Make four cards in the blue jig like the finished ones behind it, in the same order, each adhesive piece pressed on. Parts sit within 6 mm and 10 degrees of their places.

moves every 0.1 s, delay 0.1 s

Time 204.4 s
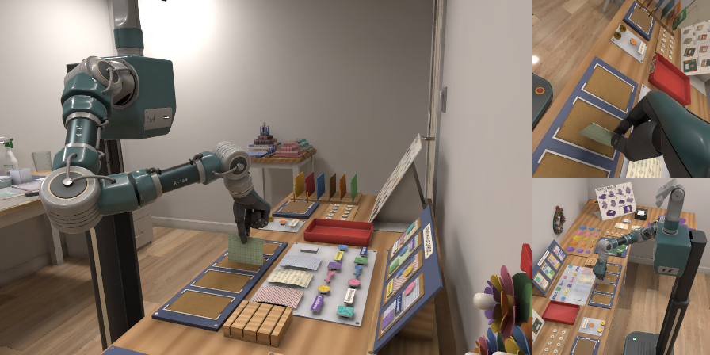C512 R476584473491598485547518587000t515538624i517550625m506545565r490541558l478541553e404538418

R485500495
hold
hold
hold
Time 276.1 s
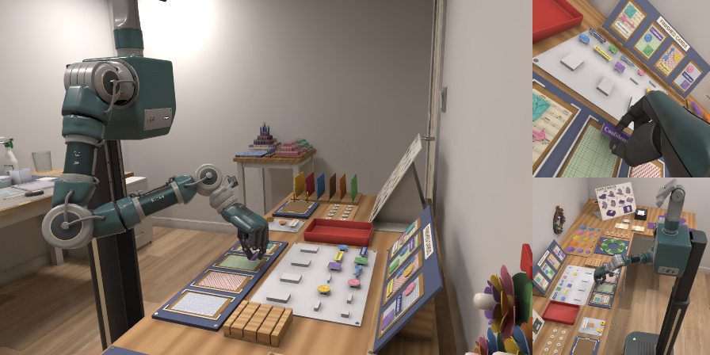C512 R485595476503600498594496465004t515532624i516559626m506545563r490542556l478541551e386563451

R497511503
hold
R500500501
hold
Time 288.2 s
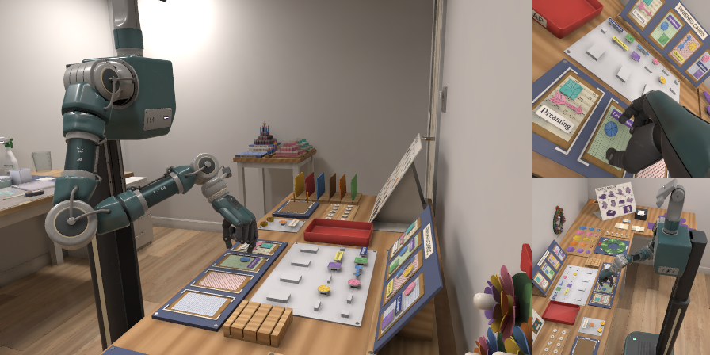C512 R480591483489599503593511465027t515518624i515577626m506544574r490540566l479539559e396560443

R553501492499500497500e539501506
R553502492499500497500
R553501492499500497500
R552501492499500497500
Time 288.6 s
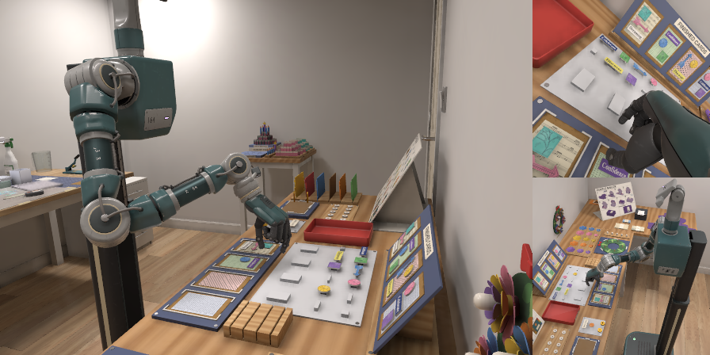C512 R506592480493600502593507465026t515518624i515576626m506544574r490540566l479539559e413560447

R553501492498500497500
R553502492498500497500
R553502492499500496500
R552502492499500496500e538485509
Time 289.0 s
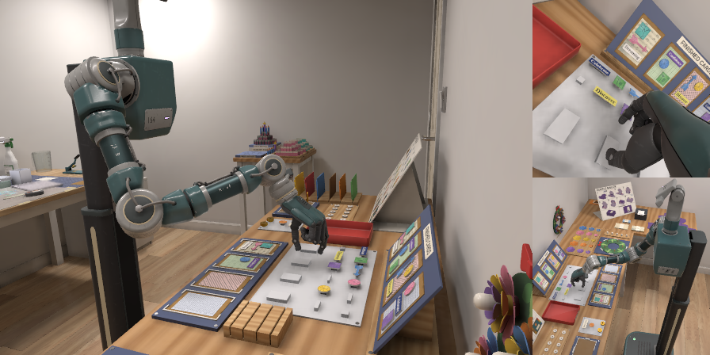C512 R530593477497600500594503465026t515518624i515576626m506544574r490540566l479539559e430556452

R552501492499500496500e539482510
R551501492498500497500e539481513
R543502493498500497500e533483513
R532501495
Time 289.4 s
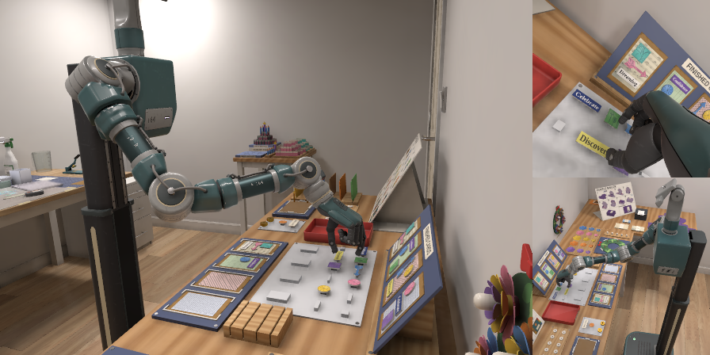C512 R549594474500600499594500465026t515518624i515576626m506544574r490540566l479539559e446548458

R516500498
hold
hold
R499500500
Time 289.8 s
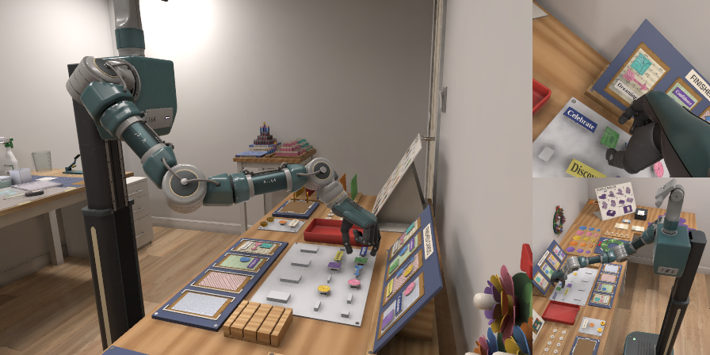C512 R553594474501600498594499465026t515518624i515576626m506544574r490540566l479539559e449546460

hold
R500501501
R499505502500500499500
R499510502
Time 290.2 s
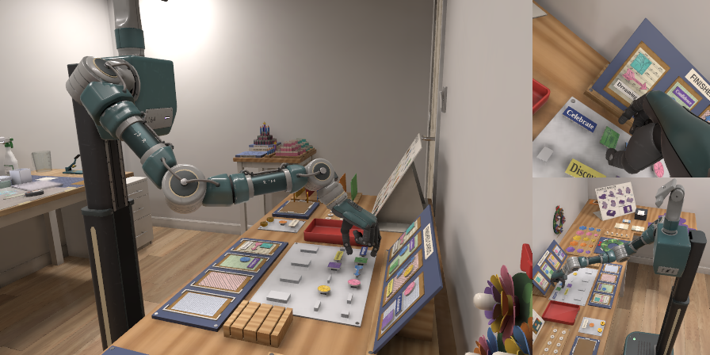C512 R553595474502600498594498465026t515518624i515576626m506544574r490540566l479539559e449547460

R499512501
R499511501t500503500i500495500
R499507501t500509500i500493500
Rt500511500i500493500
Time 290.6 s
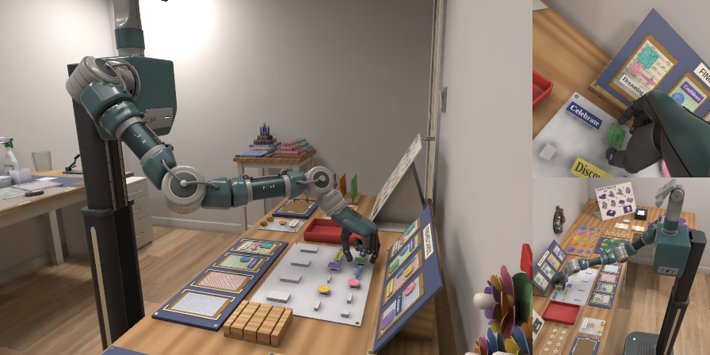C512 R553599474502600498594498465018t515524625i515570626m506544574r490540566l479539559e448547461

R500500501t500505500i500493500
Rt500500499i500497499
Rt501505498i501494498m500500499r500501499l500500499
Rt501509498i501491498m500500497r500500497l500500497
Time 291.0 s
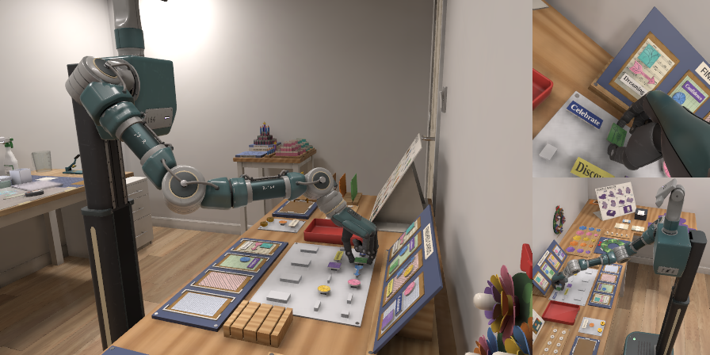C512 R553599474502600498594498465015t515525624i516567625m506544574r490540566l479539559e449547461

Ri501493498
R499498501t501509498m500500497r500500497l501500497
R498495501i501493498m500500497r500500497
R495487502m500500497l501501498
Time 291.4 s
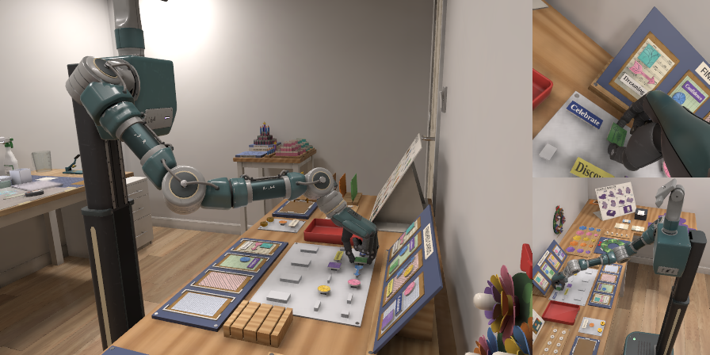C512 R553599474502600498594498465014t515526624i516567625m506544570r490540562l479539555e448547461

R488481502i500492498m500500497r500500497l500501498
R472485503
R455494505m500500497r500501497l500500498
R446500506e458519483
